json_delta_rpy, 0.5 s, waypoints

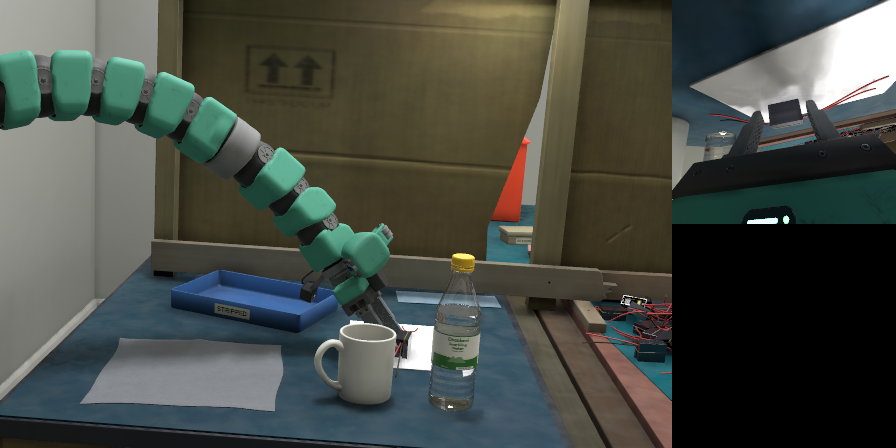R 826 129 29, 61 -9 -78, 15 99 0, 60. Camera 782 -1292 512, -4 98 -21, 100 5 6

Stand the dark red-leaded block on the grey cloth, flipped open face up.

{"arm": {"position": {"x": 6.7, "y": -1.4, "z": -7.5}, "rotation": {"roll": 0.1, "pitch": -0.4, "yaw": 0.2}}}
